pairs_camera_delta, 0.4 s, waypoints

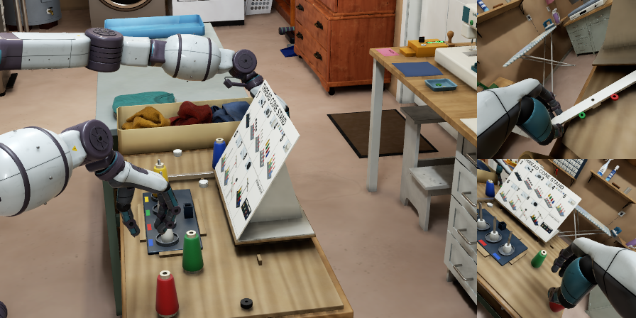R -196 144 1603, 2 91 41, 93 -16 32, 35, tips 21 30 153, 34 85 155, 9 86 155. L 107 -71 2386, 1 93 38, -89 -16 43, 16, tips 21 -40 153, 34 -76 154, 9 -76 154. Base. Camera 971, -2 -91 -41

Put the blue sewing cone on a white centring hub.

R: position x=-1 y=+0 z=+0 grip=-1 thumb thumb_x=+0 thumb_y=+0 thumb_z=+0 index index_x=+0 index_y=+0 index_z=+0 | L: position x=-4 y=-38 z=-10 rotation rx=-0.5 ry=+0.9 rz=+0.7 grip=-15 thumb thumb_x=+1 thumb_y=-29 thumb_z=-11 index index_x=-3 index_y=+15 index_z=-6 middle middle_x=-1 middle_y=+15 middle_z=-7 | base forward=+0 left=+0 turn_left=+0.0
